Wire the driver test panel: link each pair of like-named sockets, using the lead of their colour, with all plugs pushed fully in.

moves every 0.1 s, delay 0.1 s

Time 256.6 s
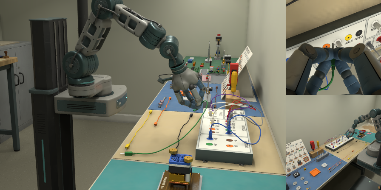C514 R557594596544588517581453534006t500492656i509500657m500516655r482500655e470501605

R532498494488488493500t500514491i478500485m500483490r517500490
R533500494488488493500t500516490i475500483m500480488r520500488
R533501494488488493500t500514491i478500485m500483490r517500490
R532505494487488493500t500516490i475500482m500480488r520500488e518511500
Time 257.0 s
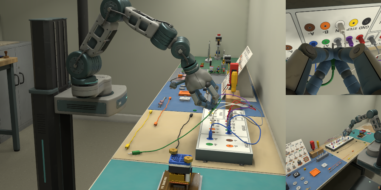C514 R572594594550586511568453557006t500492656i509500657m500517655r482500655e479504605

R530511495487488494500t500518489i472500480m500477486r523500486e519514500
R524521496489490495500
R518529497491492496500
R510529498r522500487
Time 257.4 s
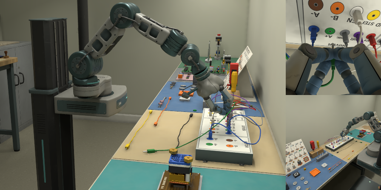C514 R583602591555583505554460574006t500492656i509500657m500516655r482500655e487511604

R504523499498499499500
R501513500t500516490i476500483m500480488r519500489
Rt500512493i480500488m500485492r514500493
hold
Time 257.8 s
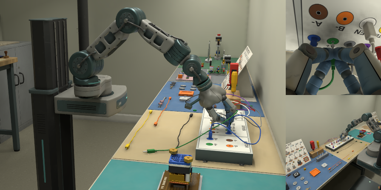C514 R584608591556583504553460575006t500492656i509500657m500517655r482500655e490513603

hold
Ri480500487
R500501500t500516490i474500482m500479487r520500488
R500505500t500517489i473500481m500478486r522500487
R502507500m500477486
